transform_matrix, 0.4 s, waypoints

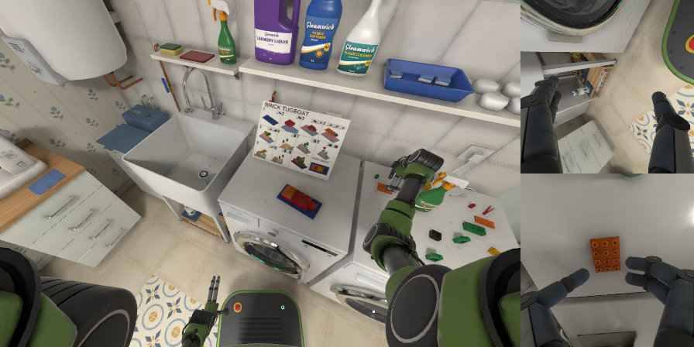R 602 -610 895, 0 0 -100, -91 42 0, 45, tips 0 -32 130, 12 31 131, -12 30 130. L 202 220 512, 72 0 -69, -69 0 -72, 126, tips 0 75 145, 12 -74 147, -12 -74 147. Base. Head 0 52. Camera 107 -1 1595, 62 0 -78, 0 -100 0
right matrix: -0.418 -0.908 -0.001 0.602 -0.908 0.418 0.005 -0.610 -0.004 0.002 -1.000 0.895; gripper: 0.045; thumb: 0.000 -0.032 0.130; index: 0.012 0.031 0.131; middle: -0.012 0.030 0.130
left matrix: 0.000 -0.695 0.719 0.202 -1.000 0.003 0.002 0.220 -0.003 -0.719 -0.695 0.512; gripper: 0.126; thumb: 0.000 0.075 0.145; index: 0.012 -0.074 0.147; middle: -0.012 -0.074 0.147
base: 0.000 0.000 0.000
head: 0.001 0.899

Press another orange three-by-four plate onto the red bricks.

right matrix: -0.404 -0.915 -0.003 0.602 -0.915 0.404 -0.001 -0.610 0.003 0.002 -1.000 0.853; gripper: 0.046; middle: -0.012 0.031 0.131
left matrix: 0.000 -0.694 0.720 0.202 -1.000 0.002 0.001 0.219 -0.003 -0.720 -0.694 0.512
